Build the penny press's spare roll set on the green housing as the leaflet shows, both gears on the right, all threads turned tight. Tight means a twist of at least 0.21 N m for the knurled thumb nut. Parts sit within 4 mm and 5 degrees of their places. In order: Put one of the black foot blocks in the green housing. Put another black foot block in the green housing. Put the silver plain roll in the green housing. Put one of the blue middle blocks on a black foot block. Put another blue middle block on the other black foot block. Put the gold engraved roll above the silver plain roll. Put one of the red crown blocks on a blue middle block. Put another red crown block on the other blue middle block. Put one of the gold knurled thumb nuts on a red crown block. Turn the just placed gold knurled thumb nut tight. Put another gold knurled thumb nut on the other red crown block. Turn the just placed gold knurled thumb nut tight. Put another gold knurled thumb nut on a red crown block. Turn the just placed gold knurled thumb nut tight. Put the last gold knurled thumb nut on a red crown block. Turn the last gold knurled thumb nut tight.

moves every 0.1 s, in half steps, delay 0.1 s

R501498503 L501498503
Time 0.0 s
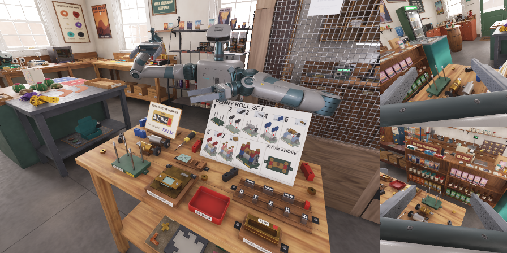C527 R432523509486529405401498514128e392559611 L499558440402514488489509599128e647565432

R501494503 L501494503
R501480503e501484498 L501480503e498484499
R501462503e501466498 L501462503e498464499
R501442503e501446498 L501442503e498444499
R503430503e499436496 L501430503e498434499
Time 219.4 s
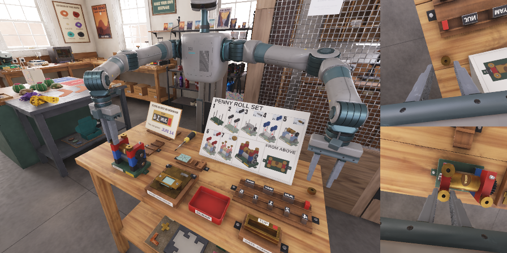C527 R416600408501600501582500442026e418524494 L617617368501600500418500557048e640523446

R501498504500648500500
R501498504500652500500
R501498504500654500500
R501498504500654500500
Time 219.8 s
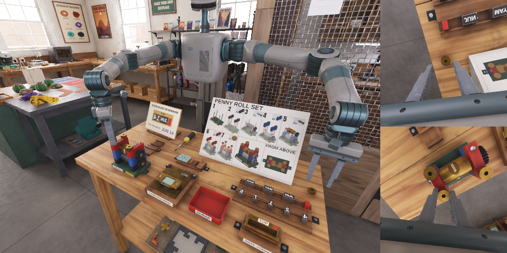C527 R416600408501600500518500402026e417524494 L617617368501600500418500557048e640523446

R501498504502654501500
R501498504502654501500
R501498503501656498500
R501498503500656500500
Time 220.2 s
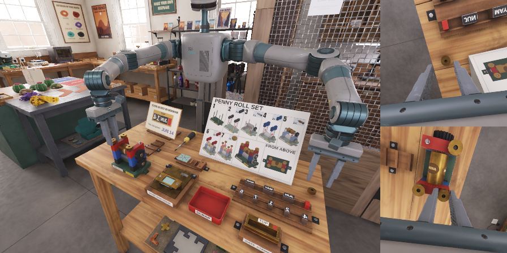C527 R416600408500600500439500421026e417524494 L617617368500600500418500557048e640523446

R501498503500656500500
R501498503500654500500
R501498503500654500500
R501498503500654500500
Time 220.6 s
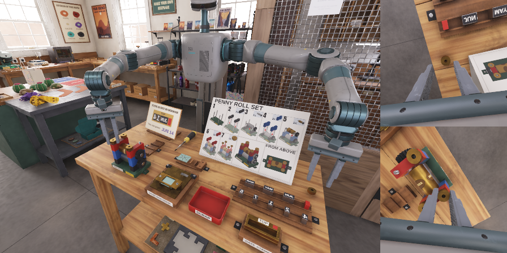C527 R416600408500600500400500492026e417524494 L617617368501600500418500557048e640523446

R501498504500656500500
R501498504500656500500
R501498504500656500500
R501498504500654500500
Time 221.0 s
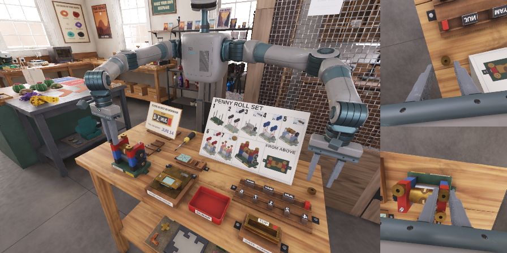C527 R416600408500600500427500569025e417524494 L617617368501600500418500557048e640523446

R501498504500654500500
R501498504502654501500
R501498504502654501500
R501498504502656501500
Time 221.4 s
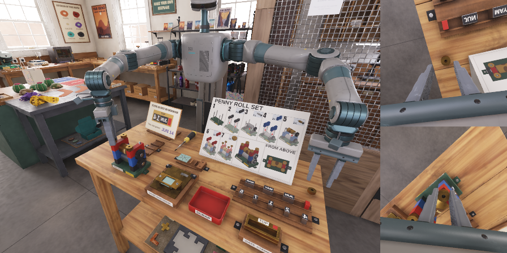C527 R416600408500600500502500600025e417524494 L617617368501600500418500557048e640523446

R501498504503656499500
R501498504501656498500
R501498504501648498500
R501498504501608498500
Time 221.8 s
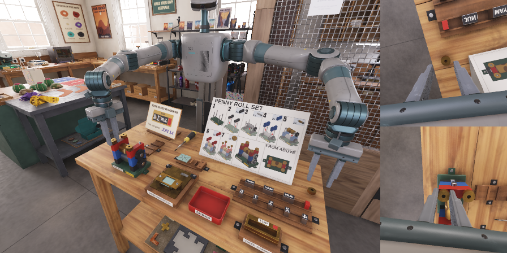C527 R416600408500600500575500566025e417524494 L617617368500600500418500557048e640523446

R501498504501564498500
hold
hold
hold
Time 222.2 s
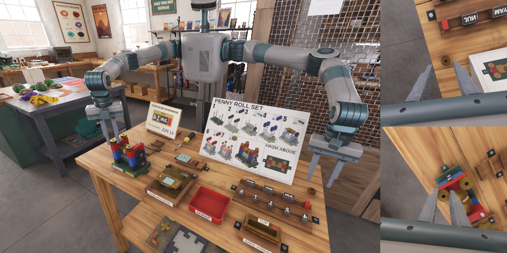C527 R416600408500600501594500534025e418524494 L617617368501600500418500557048e640523446

hold
R501498504500490500511
R501498504500476500500
R501498504500438500500
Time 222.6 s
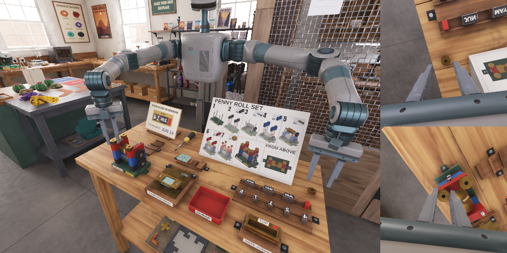C527 R416600408500600501594500535036e418524494 L617617368501600500418500557048e640523446

R501496504499398497500
R500496506499366497500
R498496506498352499500
R498498506498348499500
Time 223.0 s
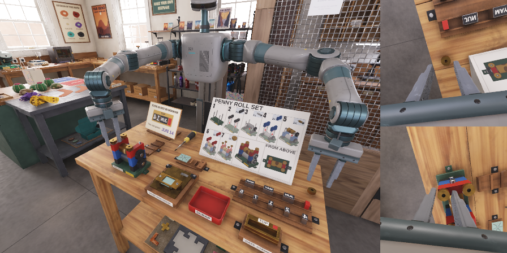C527 R416600408500600501563499577036e418524494 L617617368500600500418500557048e640523446

R499498504497346501500
R501498504498346499500
R501498504498346499500
R501498504498346499500
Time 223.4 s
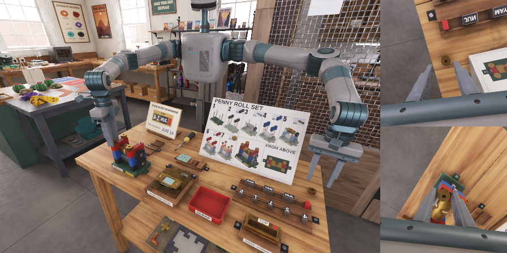C527 R416600408500600500486500599036e417524494 L617617368500600500418500557048e640523446

R501498504497346501500
R501498504497344501500
R500498506497344501500
R500496506500344500500
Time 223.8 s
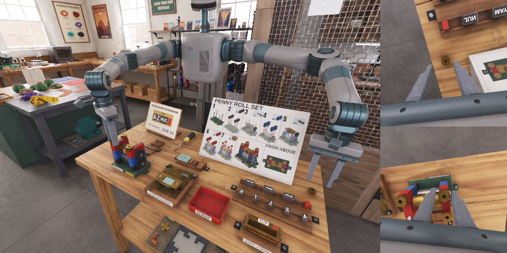C527 R416600408500600499417500556036e416524494 L617617368500600500418500557048e640523446

R500498506500346500500
R501498504500346500500
R501498504498346499500
R501498504498346499500
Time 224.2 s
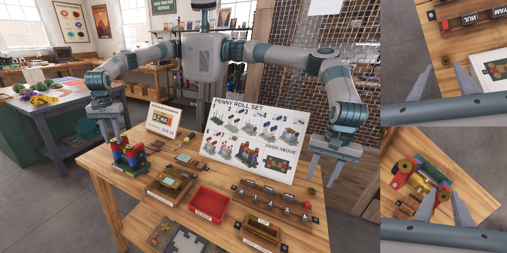C527 R416600408500600500403500476036e417524494 L617617368500600500418500557048e640523446

R501498504498346499500
R501498504498346499500
R501498504498344499500
R500496506500344500500
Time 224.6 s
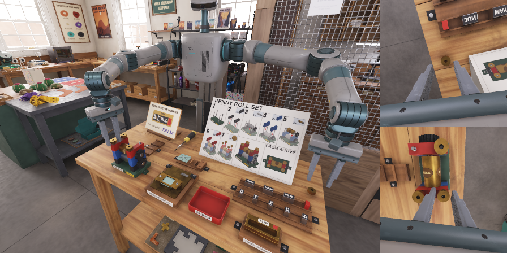C527 R416600408501600500452500412036e417524494 L617617368501600500418500557048e640523446

R500498506500346500500
R500496506500346500500
R498498506498346499500
R498498506498346499500
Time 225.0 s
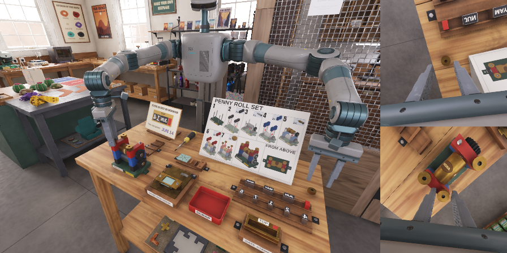C527 R416600408501600500523500403036e418524494 L617617368500600500418500557048e640523446

R499498504498352499500
R501498504498392499500
R501498504500436500500
hold
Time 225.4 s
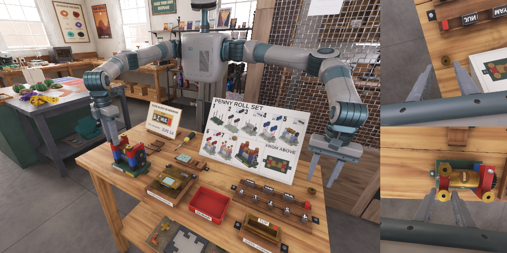C527 R416600408501600501587499451036e418524494 L617617368501600500418500557048e640523446

hold
hold
hold
R500496506498506499484
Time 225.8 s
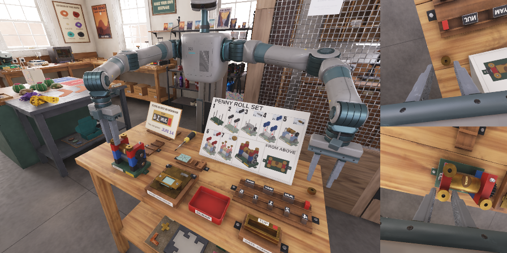C527 R416600408501600501590500457036e419524493 L617617368500600500418500557048e640523446

R500496506500518500500
R502496505500556500500
R502496505500598500500
R502496505500632500493
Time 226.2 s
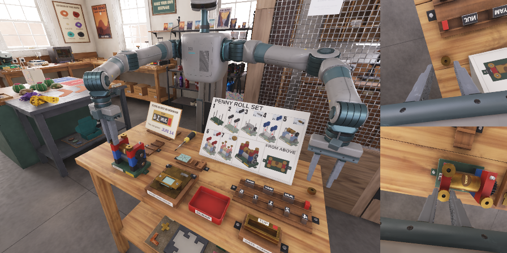C527 R416600408501600501583500444025e418524494 L617617368501600500418500557048e640523446

R502496505500648500504
R502496505500652500500
R502496505502654501500
R502496505502654501500
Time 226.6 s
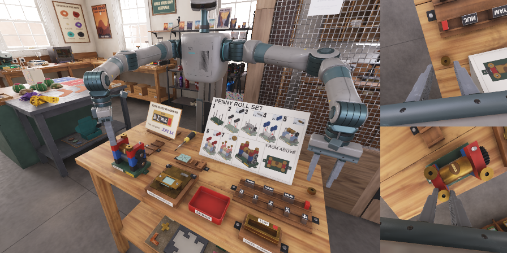C527 R416600408501600500520500402025e417524494 L617617368501600500418500557048e640523446

R501496504502654501500
R501496503502654501500
R501496503501654498500
R501496503501656498500
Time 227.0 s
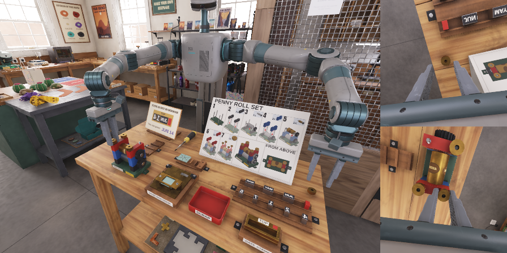C527 R416600409500600500441500419025e417524494 L617617368500600500418500557048e640523446

R501496503500656500500
R501496503500656500500
R501496503500654500500
R501496503500654500500
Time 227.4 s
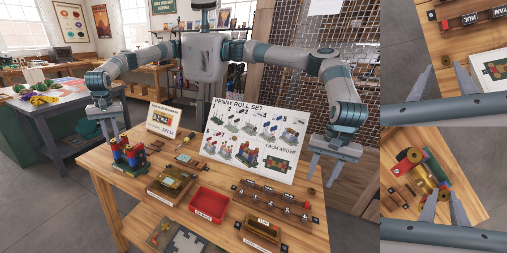C527 R416600409500600500401500490025e416524494 L617617368501600500418500557048e640523446

R501496503500650500500
R499496502500630500500
R499496502500606500500
R499496502500586500500
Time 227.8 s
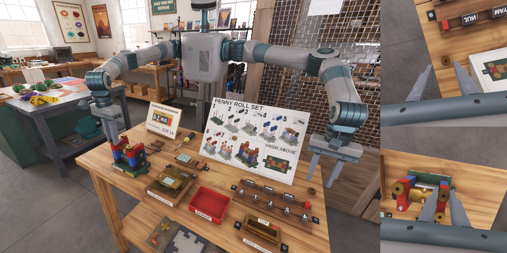C527 R416600409500600500422500562025e416524494 L617617368501600500418500557048e640523446

R499496502500576500500
R499496502500572500500
R499496502500572500500
R499496504500572500500
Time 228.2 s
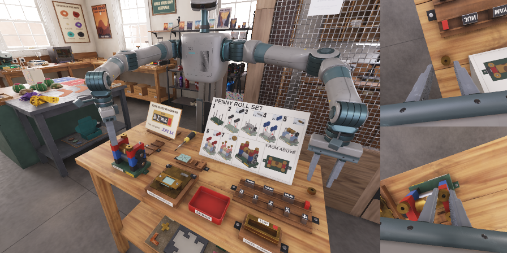C527 R416600408500600500454500589025e417524494 L617617368501600500418500557048e640523446

R499496504500570500500
R499496504500558500500
R499496504500544500500
R501498504500488500500
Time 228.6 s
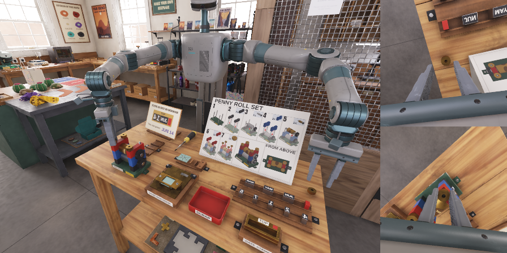C527 R416600408500600500486500599025e417524494 L617617368501600500418500557048e640523446

hold
hold
hold
hold
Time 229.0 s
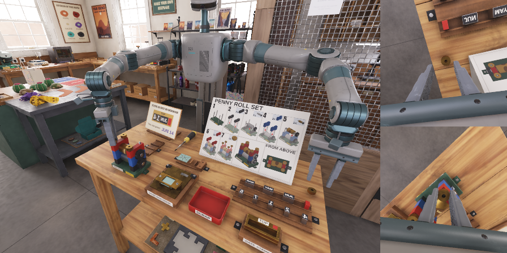C527 R416600408500600500480500598025e417524494 L617617368500600500418500557048e640523446

R501498504500510500500
R501498504500522500500
R501498504500524500500
hold
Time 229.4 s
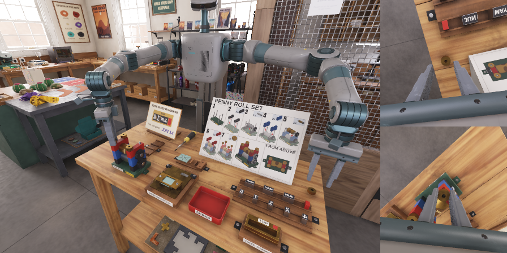C527 R416600408500600500484500599025e417524494 L617617368501600500418500557048e640523446

hold
R499498504498506499500
hold
hold
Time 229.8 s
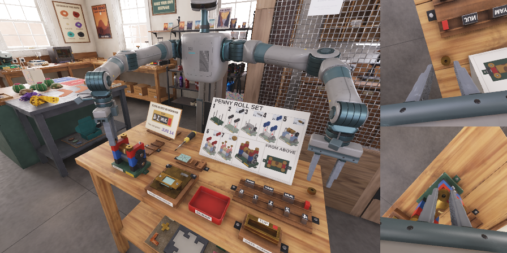C527 R416600408500600500489500599025e417524494 L617617368500600500418500557048e640523446

hold
R499498504500504500523 L496516507500502500500
R498492506499502502500 L493534508500504500500
R495470509499498504500 L492556510
R489442515496488511500 L493566508
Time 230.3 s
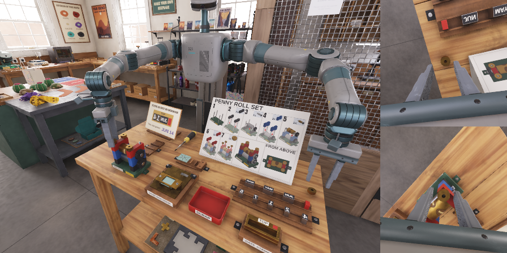C527 R416600408499600500490500599048e416524494 L616620368500600500419500558048e640524445

R476420528494474523500 L496562507
R465408541492458537500 L498550506
R453408550488446549500 L499532504
R448410554484438554500
